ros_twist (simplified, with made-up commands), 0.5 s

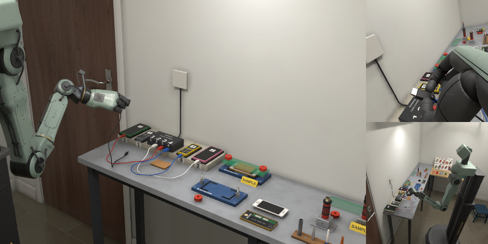R 596 -121 1048, 79 -18 -59, -12 -98 14, 4, tips 21 38 128, 24 70 131, 8 54 76, -14 52 67. Base. Camera -976 -1083 1728, 85 37 -38, 40 -92 0

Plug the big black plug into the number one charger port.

twist: {linear: {x: 0.052, y: -0.087, z: -0.236}, angular: {x: 0.32, y: 0.70, z: -0.38}}
gripper: {position: 0.001}
thumb: {thumb_x: 0.001, thumb_y: 0.011, thumb_z: -0.004}
index: {index_x: 0.002, index_y: -0.012, index_z: -0.006}
middle: {middle_x: 0.000, middle_y: 0.000, middle_z: 0.000}
ring: {ring_x: 0.000, ring_y: 0.000, ring_z: 0.000}
cmd_vel: {linear: {x: 0.000, y: 0.000}, angular: {z: 0.000}}
